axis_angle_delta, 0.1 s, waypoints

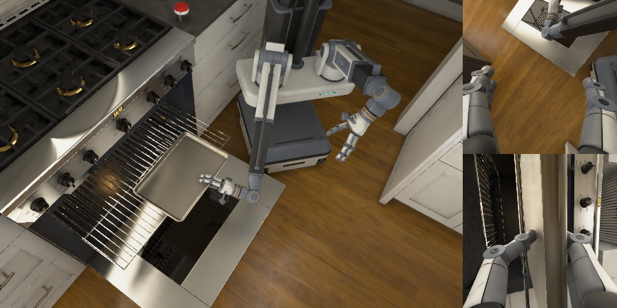R 478 -584 520, -41 -88 24, 19 18 97, 0, tips 0 -12 145, 12 4 145, -12 3 146. L 571 -74 802, 16 -55 -82, -94 16 -29, 126, tips 0 75 145, 12 -74 147, -12 -74 147. Camera 1125 -637 1805, -50 14 -85, 21 98 4

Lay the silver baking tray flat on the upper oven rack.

right position: 0.0 -0.1 -1.0; rotation: -0.90 0.43 -0.06 0.8; gripper: 0.1; thumb: 0.0 2.5 -1.3; index: 0.0 -2.0 -1.3; middle: 0.0 -1.7 -0.9
left position: 0.0 0.1 0.0; rotation: -0.67 -0.74 0.00 0.1
